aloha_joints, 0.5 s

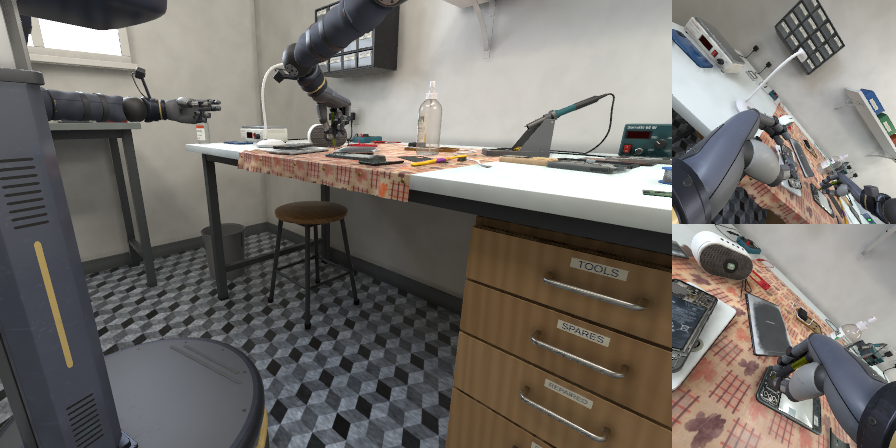R joints 64 40 -96 106 15 -75 97, 555 -160 819, 17 -4 -98, 96 -20 17, 5, tips 15 35 125, 24 57 126, 7 55 125, -10 40 62, -21 40 56. L joints -17 27 7 103 120 -36 -3, 471 229 904, 29 -96 0, -96 -29 0, 35, tips 15 -22 124, 24 -72 125, 6 -72 125, -10 -40 66, -22 -39 59. Torso joints 704. Base. Camera -283 -670 856, 82 49 -29, 52 -86 0
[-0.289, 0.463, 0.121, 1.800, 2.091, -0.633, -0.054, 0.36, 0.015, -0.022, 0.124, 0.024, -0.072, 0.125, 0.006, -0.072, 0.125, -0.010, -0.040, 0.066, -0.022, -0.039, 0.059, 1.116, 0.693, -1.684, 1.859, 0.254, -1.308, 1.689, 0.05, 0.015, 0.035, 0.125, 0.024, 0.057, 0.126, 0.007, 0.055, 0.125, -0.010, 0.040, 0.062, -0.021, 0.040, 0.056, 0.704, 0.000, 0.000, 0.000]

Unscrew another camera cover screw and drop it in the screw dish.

[-0.289, 0.463, 0.121, 1.801, 2.091, -0.632, -0.054, 0.36, 0.016, -0.022, 0.124, 0.024, -0.071, 0.125, 0.006, -0.072, 0.125, -0.010, -0.040, 0.066, -0.021, -0.039, 0.059, 1.116, 0.694, -1.685, 1.859, 0.254, -1.307, 1.688, 0.00, 0.016, 0.039, 0.124, 0.024, 0.054, 0.125, 0.006, 0.054, 0.125, -0.010, 0.041, 0.062, -0.021, 0.040, 0.056, 0.704, 0.000, 0.000, 0.000]
